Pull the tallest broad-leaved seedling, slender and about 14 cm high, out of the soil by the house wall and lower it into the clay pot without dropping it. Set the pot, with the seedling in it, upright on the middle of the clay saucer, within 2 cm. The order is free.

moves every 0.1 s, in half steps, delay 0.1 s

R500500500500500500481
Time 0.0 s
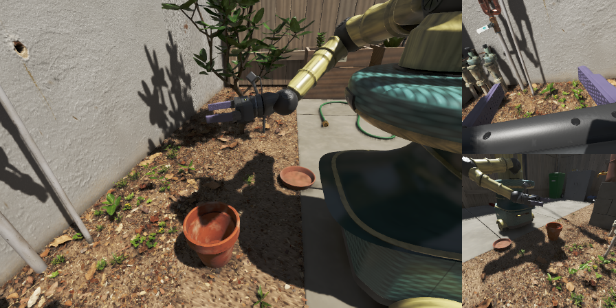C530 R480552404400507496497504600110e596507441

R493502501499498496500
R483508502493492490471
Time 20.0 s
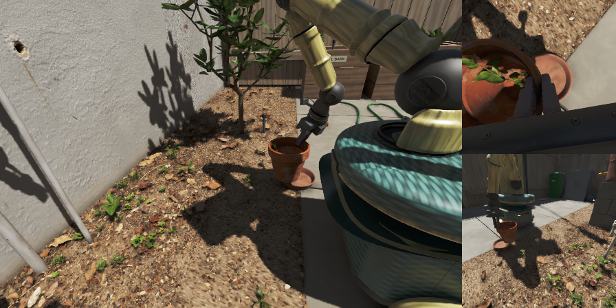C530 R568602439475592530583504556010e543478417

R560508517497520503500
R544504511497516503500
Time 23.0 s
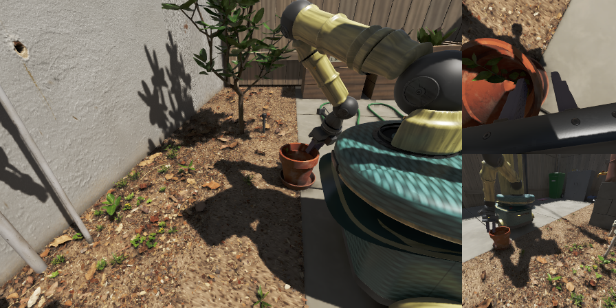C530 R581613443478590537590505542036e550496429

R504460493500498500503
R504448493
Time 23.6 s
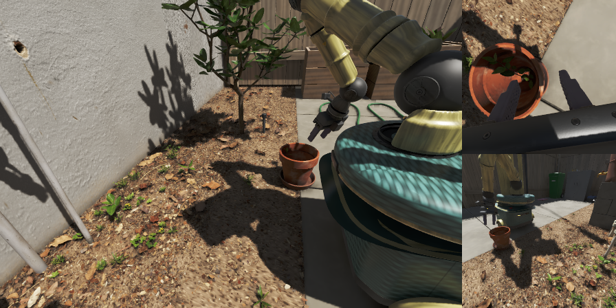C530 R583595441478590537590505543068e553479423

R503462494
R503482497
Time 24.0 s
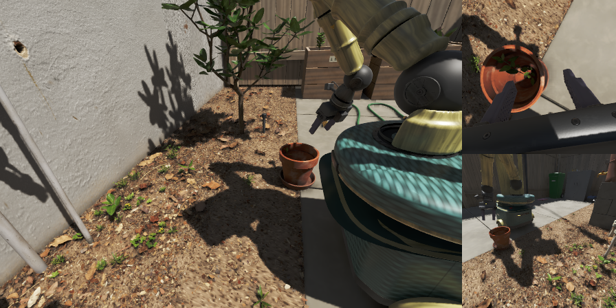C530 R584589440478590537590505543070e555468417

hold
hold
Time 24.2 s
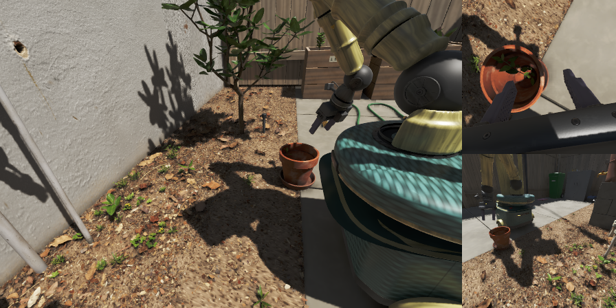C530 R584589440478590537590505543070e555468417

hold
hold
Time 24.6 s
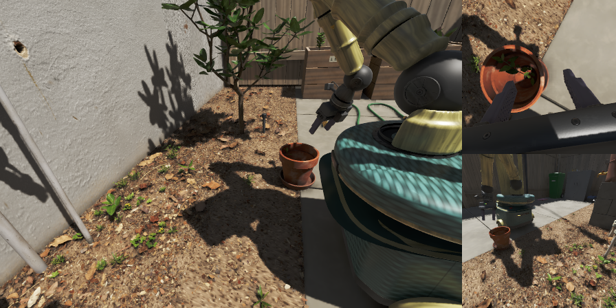C530 R583589440478590537590505543070e555468417

done
